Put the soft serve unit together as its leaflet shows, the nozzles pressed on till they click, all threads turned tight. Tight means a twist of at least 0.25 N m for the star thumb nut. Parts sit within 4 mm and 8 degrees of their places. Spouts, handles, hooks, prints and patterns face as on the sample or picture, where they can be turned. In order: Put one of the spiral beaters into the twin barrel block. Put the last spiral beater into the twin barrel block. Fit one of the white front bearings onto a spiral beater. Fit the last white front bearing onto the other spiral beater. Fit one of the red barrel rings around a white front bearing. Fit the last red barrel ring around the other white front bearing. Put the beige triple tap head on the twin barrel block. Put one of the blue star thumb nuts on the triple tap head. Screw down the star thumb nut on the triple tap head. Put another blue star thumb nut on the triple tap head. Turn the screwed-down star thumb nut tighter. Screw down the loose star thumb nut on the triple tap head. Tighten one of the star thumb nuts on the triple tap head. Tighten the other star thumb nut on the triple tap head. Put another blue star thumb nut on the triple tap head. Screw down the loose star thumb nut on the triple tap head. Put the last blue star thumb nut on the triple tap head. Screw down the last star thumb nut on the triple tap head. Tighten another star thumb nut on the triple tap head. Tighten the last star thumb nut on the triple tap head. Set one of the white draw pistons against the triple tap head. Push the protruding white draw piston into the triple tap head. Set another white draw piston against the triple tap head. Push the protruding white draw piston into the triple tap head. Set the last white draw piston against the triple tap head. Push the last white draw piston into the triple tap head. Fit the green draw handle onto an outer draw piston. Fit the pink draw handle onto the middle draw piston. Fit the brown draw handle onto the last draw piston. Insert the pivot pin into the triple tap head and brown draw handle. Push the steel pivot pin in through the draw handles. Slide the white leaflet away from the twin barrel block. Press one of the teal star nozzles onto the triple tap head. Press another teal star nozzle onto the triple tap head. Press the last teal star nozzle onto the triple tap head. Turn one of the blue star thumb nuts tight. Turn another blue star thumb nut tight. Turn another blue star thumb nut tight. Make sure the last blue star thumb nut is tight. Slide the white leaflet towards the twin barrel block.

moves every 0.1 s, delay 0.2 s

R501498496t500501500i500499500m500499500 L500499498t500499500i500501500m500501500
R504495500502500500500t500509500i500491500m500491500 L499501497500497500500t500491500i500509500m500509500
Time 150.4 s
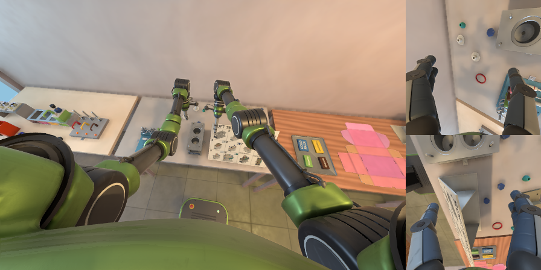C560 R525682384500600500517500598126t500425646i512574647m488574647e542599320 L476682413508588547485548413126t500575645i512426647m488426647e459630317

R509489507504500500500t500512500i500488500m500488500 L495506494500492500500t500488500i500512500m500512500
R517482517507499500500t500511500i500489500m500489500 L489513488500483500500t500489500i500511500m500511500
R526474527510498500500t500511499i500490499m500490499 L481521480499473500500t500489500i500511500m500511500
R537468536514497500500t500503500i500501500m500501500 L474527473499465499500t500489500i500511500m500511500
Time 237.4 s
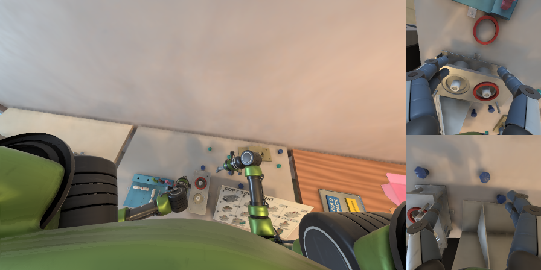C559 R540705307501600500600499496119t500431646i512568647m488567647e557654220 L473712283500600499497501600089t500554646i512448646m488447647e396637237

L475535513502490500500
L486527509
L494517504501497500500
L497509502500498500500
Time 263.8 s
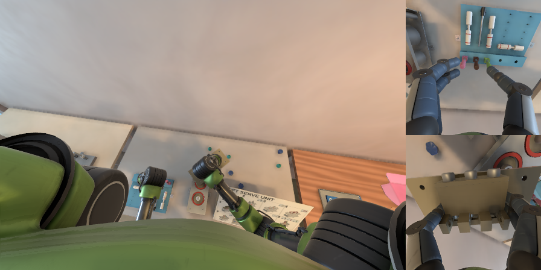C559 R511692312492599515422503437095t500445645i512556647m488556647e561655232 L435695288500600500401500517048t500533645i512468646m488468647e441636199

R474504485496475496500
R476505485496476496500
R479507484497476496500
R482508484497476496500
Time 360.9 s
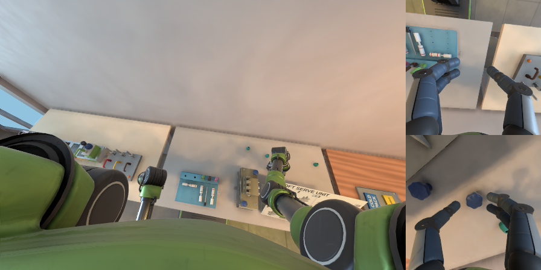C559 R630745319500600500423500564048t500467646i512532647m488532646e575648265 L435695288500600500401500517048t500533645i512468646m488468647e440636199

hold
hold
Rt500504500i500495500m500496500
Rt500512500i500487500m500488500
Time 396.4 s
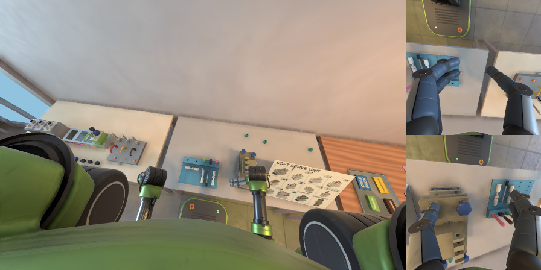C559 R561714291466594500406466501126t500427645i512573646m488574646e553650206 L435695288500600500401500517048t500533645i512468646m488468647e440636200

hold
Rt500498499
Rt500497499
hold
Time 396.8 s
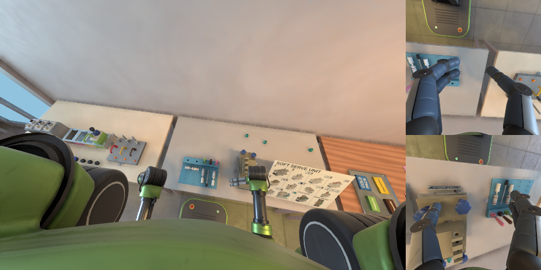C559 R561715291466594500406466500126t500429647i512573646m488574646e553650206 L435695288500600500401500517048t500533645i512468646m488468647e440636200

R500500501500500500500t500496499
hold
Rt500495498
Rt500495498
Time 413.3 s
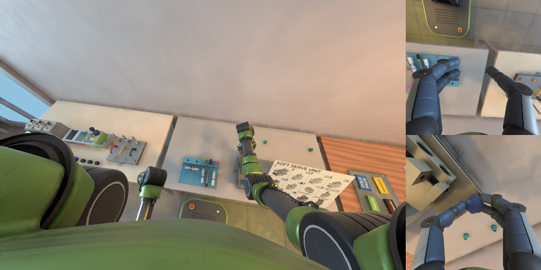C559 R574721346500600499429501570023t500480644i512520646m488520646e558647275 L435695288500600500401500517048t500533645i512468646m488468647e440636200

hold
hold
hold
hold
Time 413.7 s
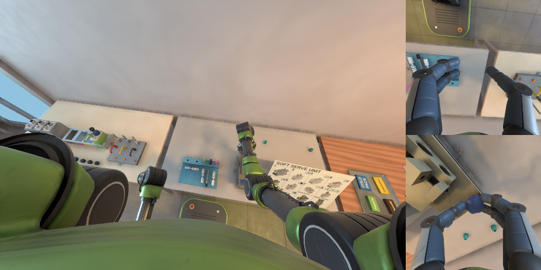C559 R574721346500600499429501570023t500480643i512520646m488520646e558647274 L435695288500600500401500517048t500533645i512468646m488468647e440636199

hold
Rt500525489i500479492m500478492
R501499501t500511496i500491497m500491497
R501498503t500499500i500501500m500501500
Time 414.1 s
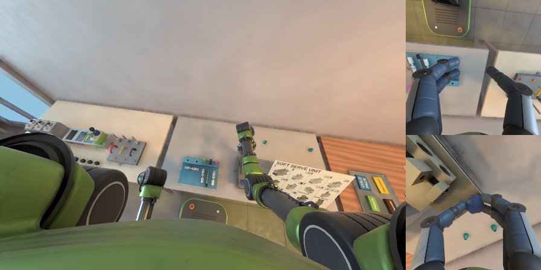C559 R574721346500600500429501570023t500480643i512520646m488520646e558647274 L435695288500600500401500517048t500533645i512468646m488468647e440636199

R501497503t500498500i500502500m500502500
R501498503501500500500t500498500i500503500m500503500
Rt500498500i500504500m500504500
Rt500495500i500507500m500506500
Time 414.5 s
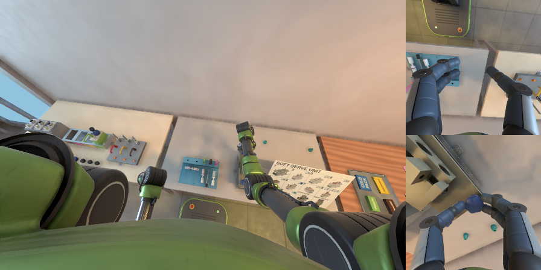C559 R574720346500600499429501570027t500477644i512521646m488521646e558647275 L435695288500600500401500517048t500533645i512468646m488468647e440636199

R500499499t500494501
Rt500493501m500504500
Rt500497501
hold
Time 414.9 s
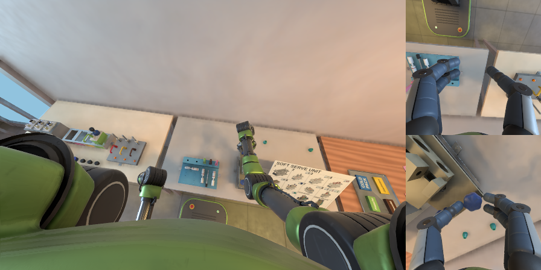C560 R574720347500600500429500570038t500472644i512527646m488527646e558647275 L435695288500600500401500517048t500533645i512468646m488468647e440636199

Rt500501500
R500499498
hold
hold
R500499499
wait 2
R500493499
R500487499
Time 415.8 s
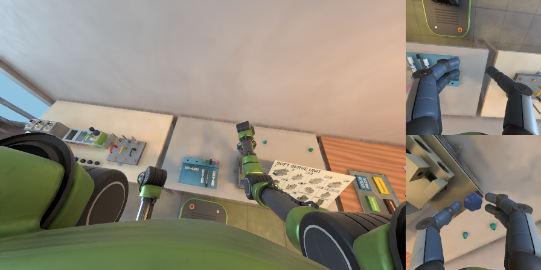C560 R574720347500600500429500570042t500469645i512529646m488529646e558647274 L435695288500600500401500517048t500533645i512468646m488468647e440636199

R501483499504503500500
R503482499510507500500
R505480499518513501500
R505477500524519502500
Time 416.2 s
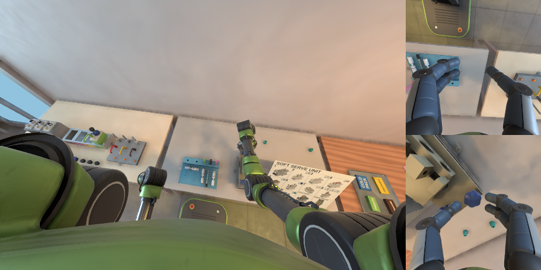C560 R574716347500600502430499571042t500469645i512529646m488529646e558647273 L435695288500600500401500517048t500533645i512468646m488468647e440636199

R503476501527525504500
R499478502527530506500
R494484502524533510500
R489491501521535513500
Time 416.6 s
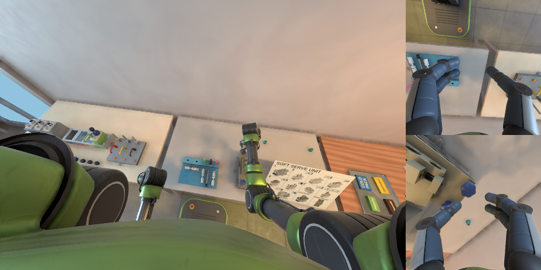C559 R576709348501596527447478582042t500469645i512529646m488529646e559651263 L435695288500600500401500517048t500533645i512468646m488468647e440636199

R485498500515536516500
R483503499511537518500
R483507498505538520500
R484509498501538521500
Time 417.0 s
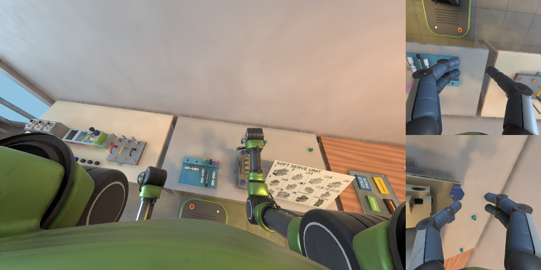C559 R572707349503588547485454588042t500469645i512529646m488529646e558653253 L435695288500600500401500517048t500533645i512468646m488468647e440636199

R488509496497538521500
R492508496494538520500
R498506496491539518500
R503505496489539516500
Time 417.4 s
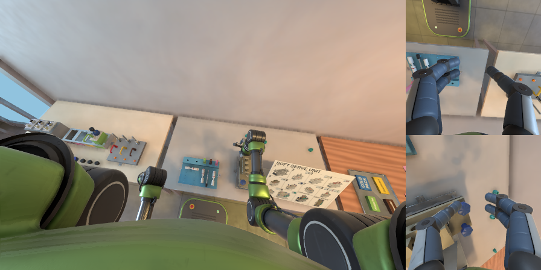C559 R567709349504588547532454583042t500469645i512529646m488529646e559654252 L435695288500600500401500517048t500533645i512468646m488468647e440636199

R509504496486539514500
R513504496483538513500
R516505497480535511500
R516508498477532510500
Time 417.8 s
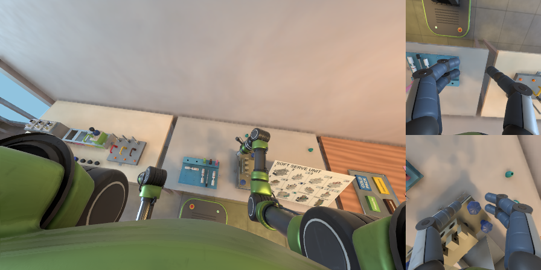C559 R568711347506594533572473564042t500469645i512529646m488529646e560653255 L435695288500600500401500517048t500533645i512468646m488468647e440636199

R513512499478525508500
R509516500481518506500
R505519499487510504500
R501519499
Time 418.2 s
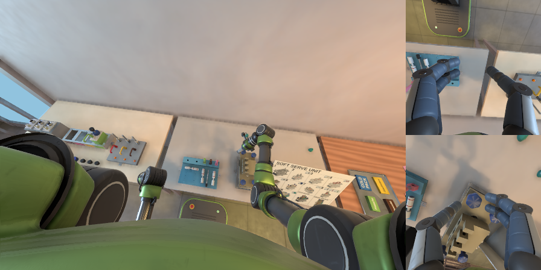C559 R573715346502600509591495540042t500469645i512529646m488529646e564650264 L435695288500600500401500517048t500533645i512468646m488468647e440636199

R500514499
hold
R500502499
hold
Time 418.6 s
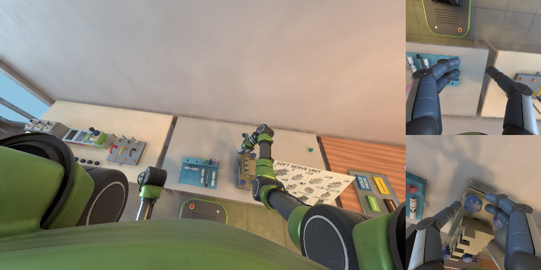C560 R574720346499600500594501535042t500469645i512529646m488529646e567648271 L435695287500600500401500517048t500533645i512468646m488468647e440636199

hold
Rt500508500i500493500m500493500
Rt500512500i500489500m500489500
Rt500512500i500489500m500489500
Rt500502500i500500501m500501500
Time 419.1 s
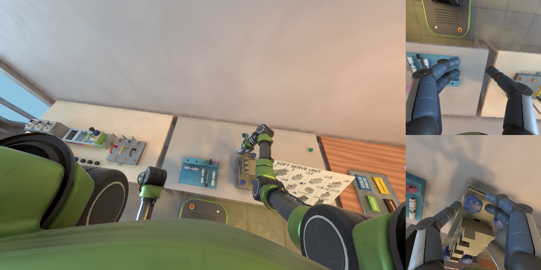C560 R574721346500600500594500535040t500471645i512528646m488528646e567648271 L435695288500600500401500517048t500533645i512468646m488468647e440636199

Rt500508496i500498498m500497498
Rt500520490i500488494m500487494
Rt500531483i500477490m500477490
hold
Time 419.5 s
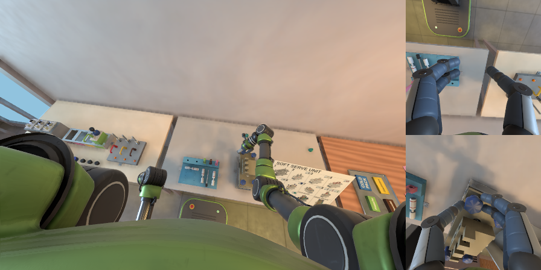C559 R574721346500600500594500535028t500477646i512522646m488522646e567648271 L435695288500600500401500517048t500533645i512468646m488468647e440636199

R501498500500507500500t500530484i500478491m500477491
R502498500500518500500t500530485
R502498500500528500500
R502498500500534500500
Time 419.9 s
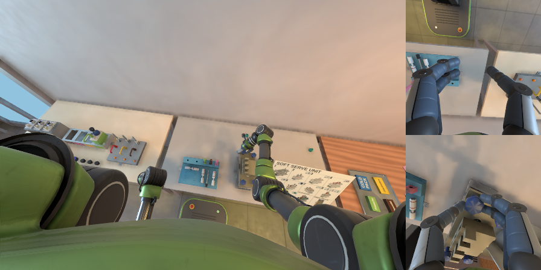C560 R574721346500600500594500533023t500480644i512519645m488520645e567648271 L435695288500600500401500517048t500533645i512468646m488468647e440636199

R502498500500537500500
R502498499501538500500
R502498499501538500500
R502498499501538500500
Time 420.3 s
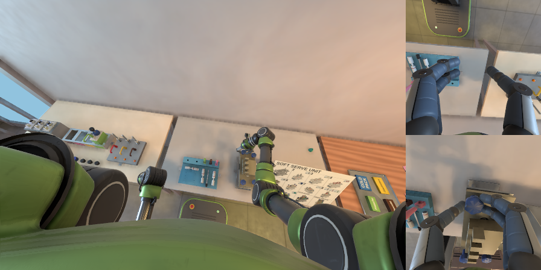C560 R574721346500600499600500501023t500479644i512519645m488519645e566650266 L435695288500600500401500517048t500533645i512468646m488468647e440636199

R502498499500539500500
R501498499500539500500
R501498499501539500500
R501498499501538500500
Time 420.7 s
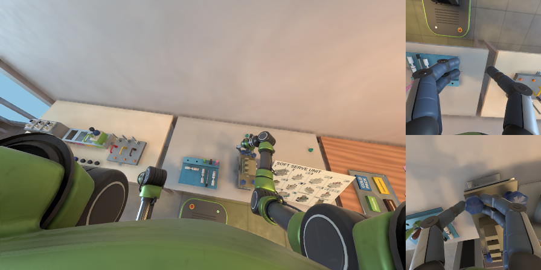C560 R574721346500600499592500461023t500479644i512519645m488519645e564652258 L435695288500600500401500517048t500533645i512468646m488468647e440636199

R501498499501538500500
R501498498501538500500
R501498498501538500500
R501498498501539500500
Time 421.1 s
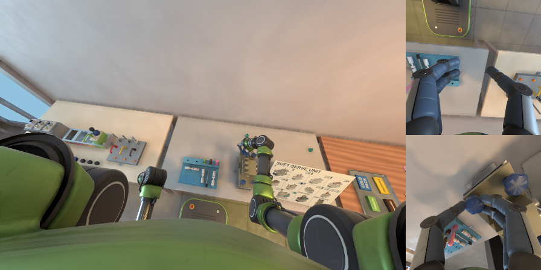C560 R574721346500600499568499427023t500479644i512519645m488520645e561653252 L435695288500600500401500517048t500533645i512468646m488468647e440636199

R501497498501539500500
R501498498501539500500
R501498498501532500500
R500498498501521500500
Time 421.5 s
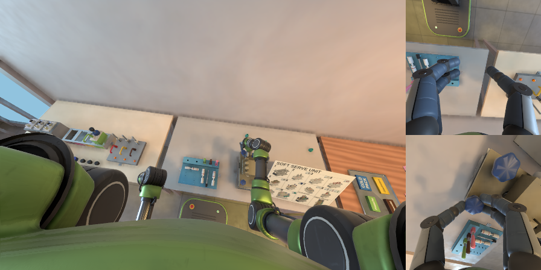C560 R574721346500600499532499405023t500479644i512519645m488520645e559654246 L435695288500600500401500517048t500533645i512468646m488468647e440636199

hold
hold
hold
hold
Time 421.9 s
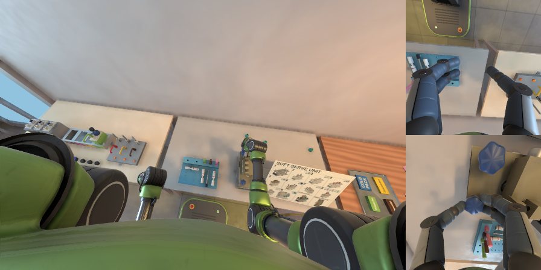C560 R574721346500600500506500400023t500480644i512519645m488520645e558655244 L435695287500600500401500517048t500533645i512468646m488468647e440636199

R500497498t500523490i500484494m500482493
Rt500508497i500494498m500494498
R500496498t500499500i500501500m500501500
Rt500498500i500502500m500502500
Rt500498500i500503500m500503500
R500497499t500497500i500504500m500504500
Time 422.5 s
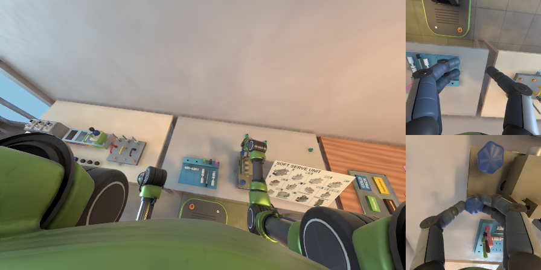C560 R574721346500600500505500400025t500478644i512520645m488521645e558655244 L435695288500600500401500517048t500533645i512468646m488468647e440636199

Rt500495501i500506501m500506501
Rt500494501i500506501
Rt500496501m500504501
Ri500503501m500504501
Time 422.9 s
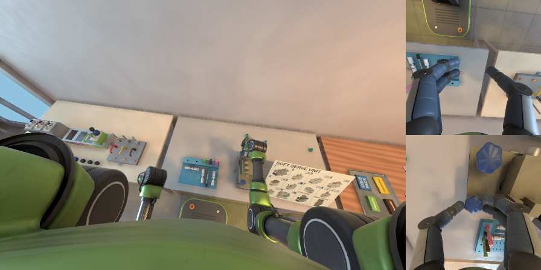C559 R574720346500600500504500400033t500474644i512524645m488525645e558655245 L435695288500600500401500517048t500533645i512468646m488468647e440636199

R500500499500489500500
R500500498500470500500m500504500
R501500498500452499500
R502501498500440500500
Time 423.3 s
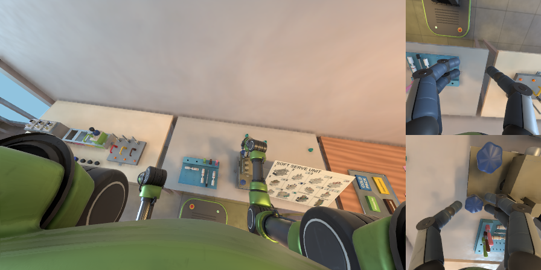C559 R574720346500600500506500400041t500470645i512528647m488528647e558655245 L435695288500600500401500517048t500533645i512468646m488468647e440636199

R502501498500434501500m500508501
R501499499501431502500m500507501
R500498501501431502500m500502501
R499498501501431502500m500499500
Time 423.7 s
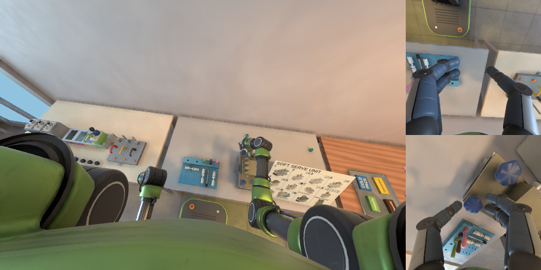C560 R574721345501600498559498419042t500470645i512529647m488529646e561654250 L435695288500600500401500517048t500533645i512468646m488468647e440636199

R499498501500432501500m500497500
R499498500500432501500
R499498500500441501500
R499498499499461502500
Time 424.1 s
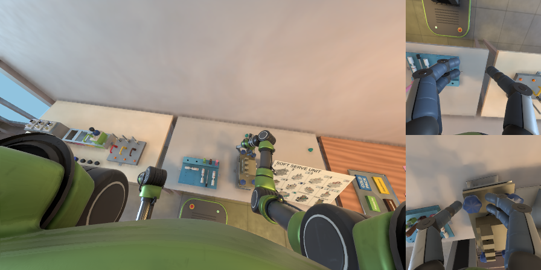C559 R574721346501600500598499482042t500470645i512529647m488531647e565651262 L435695288500600500401500517048t500533645i512468646m488468647e440636199

hold
hold
R499499499500498500500
hold
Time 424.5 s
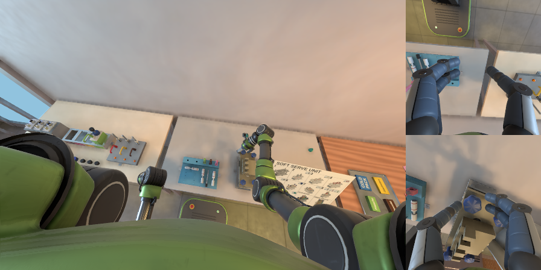C560 R574720346500600500594500533042t500470645i512529647m488529647e567648270 L435695287500600500401500517048t500533645i512468646m488468647e440636199

hold
R500501500
R500502501
Rt500508500i500491500m500491500
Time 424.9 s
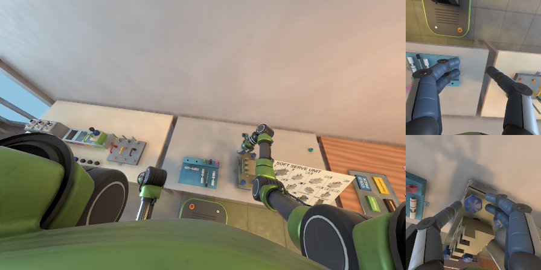C559 R574720346500600500594500534042t500470645i512529647m488529647e567648271 L435695288500600500401500517048t500533645i512468646m488468647e440636199

Rt500512500i500488500m500487500
Rt500512500i500488500m500487500
Rt500502499i500499499m500499499
Rt500512495i500494497m500493496
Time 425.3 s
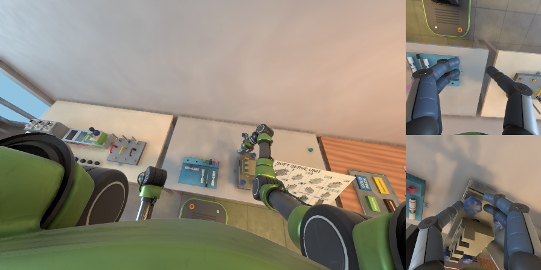C560 R574721346500600500594500534031t500475646i512523647m488523647e567647272 L435695288500600500401500517048t500533645i512468646m488468647e440636199

R501500499t500524487i500485492m500483491
Rt500531483i500479490m500477489
Rt500529485i500481492
R502498499500506500500t500531485i500479492m500475490
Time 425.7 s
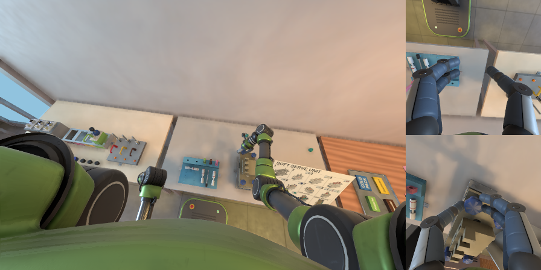C560 R574721346500600500594500534025t500478645i512518645m488520646e567647272 L435695288500600500401500517048t500533645i512468646m488468647e440636199

R502497499500517500500
R502498499500528500500
R502498499500535500500m500474490
R501498499501538500500
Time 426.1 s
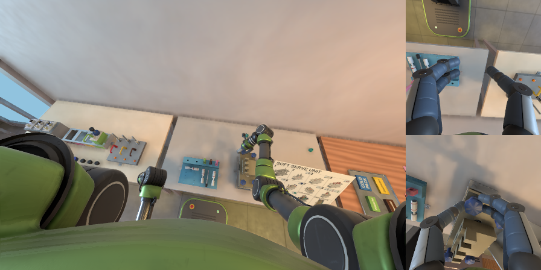C560 R574721346500600499596500529023t500479644i512517645m488520645e567648270 L435695287500600500401500517048t500533645i512468646m488468647e440636199

R501498498501539500500
R501498498501539500500
R501498498500540500500
R501498498500536501500
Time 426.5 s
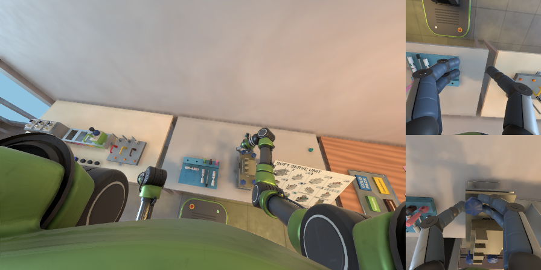C560 R574721346500600500600500492023t500479644i512517645m488521646e566650264 L435695287500600500401500517048t500533645i512468646m488468647e440636199

R500498498500529501500
R500498498500522501500
R500498498501517500500i500482492m500473488
R499498498501516500500
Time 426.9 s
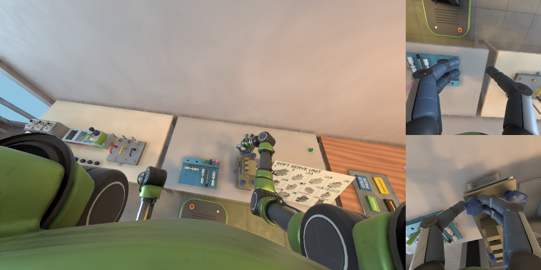C560 R574721346500600500590499456022t500479644i512516645m488521646e564652257 L435695287500600500401500517048t500533645i512468646m488468647e440636199

R499498497501515500500
R499498497500515501500
R499498497500515501500
R499498497500516501500
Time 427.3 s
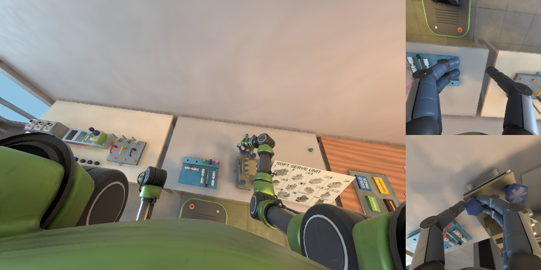C560 R574721347501600500582500442022t500479644i512515645m488521646e562653255 L435695287500600500401500517048t500533645i512468646m488468647e440636199

R499499499500498500500
hold
hold
hold
